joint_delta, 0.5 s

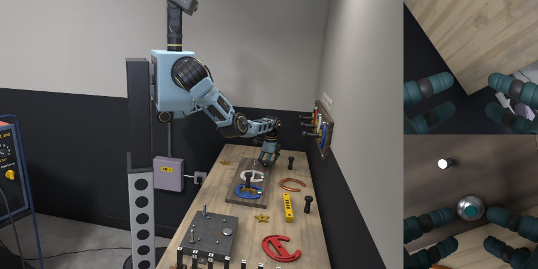R joints 38 -4 -40 54 21 -85 -3, 516 -38 23, 2 1 -100, 80 60 2, 30, tips 19 -23 109, 19 23 109, -19 21 109, -19 -22 109. L joints -12 15 -1 125 9 -89 30, 423 277 111, 39 5 -92, -85 -36 -39, 32, tips 19 24 109, 19 -24 109, -19 -25 109, -19 24 109. Torso joints 824. Base. Camera -154 -1258 609, 24 92 -30, 97 -25 3

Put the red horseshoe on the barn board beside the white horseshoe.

R468544504640494432528492t500502499i500497498m500497499r500502499 L499500500501500500500500t500500500i500500500m500500500r500500500 B500500500
